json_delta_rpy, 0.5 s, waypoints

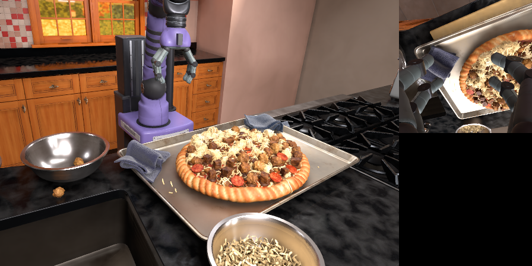R 477 -151 255, 4 -3 -100, 29 96 -1, 74, tips 18 -49 147, 18 41 147, -18 41 147, -18 -41 147. Camera 1247 -636 488, -72 56 -42, 59 81 7

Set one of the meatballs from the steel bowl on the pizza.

{"arm": {"position": {"x": -18.9, "y": -115.6, "z": -26.0}, "rotation": {"roll": -1.3, "pitch": -2.3, "yaw": -15.6}, "grip": 0.35, "thumb": {"thumb_x": 0.0, "thumb_y": 20.1, "thumb_z": 0.0}, "index": {"index_x": 0.0, "index_y": -12.1, "index_z": 0.0}, "middle": {"middle_x": 0.0, "middle_y": -12.1, "middle_z": 0.0}, "ring": {"ring_x": 0.0, "ring_y": 12.1, "ring_z": 0.0}}}
